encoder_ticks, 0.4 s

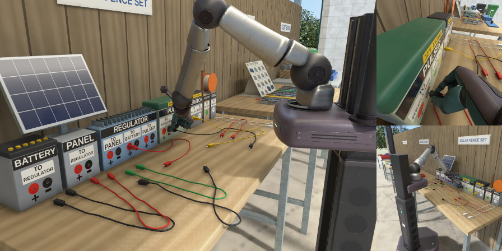R joints -8 60 -30 100 111 -20 5, 551 -270 57, 49 -21 -84, -39 -92 0, 1, tips 17 35 124, 16 57 126, 6 45 63, -10 43 56, -22 41 51. Torso joints 743. Base. Camera 254 940 425, 18 -94 -27, -98 -19 0
1958,2733,1703,3184,3306,1815,2101,1,17,35,124,16,57,126,6,45,63,-10,43,56,-22,41,51,743,0,0,2048

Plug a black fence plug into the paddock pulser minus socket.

1984,2733,1732,3147,3327,1789,2060,1,22,62,112,21,29,112,6,45,63,-10,43,56,-21,41,51,743,0,0,2048
